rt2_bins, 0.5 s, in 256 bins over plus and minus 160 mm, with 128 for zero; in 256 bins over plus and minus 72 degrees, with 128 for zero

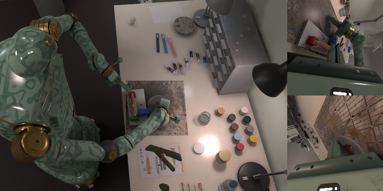R 612 80 17, 27 69 -67, -24 -62 -74, 0. L 419 108 114, 72 -55 -44, 7 -56 82, 4. Base. Camera 422 -522 1354, 5 43 -90, 100 -6 3

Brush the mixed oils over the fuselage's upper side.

0 128 128 128 128 128 128 255 127 149 128 128 128 128 255 128 128 128
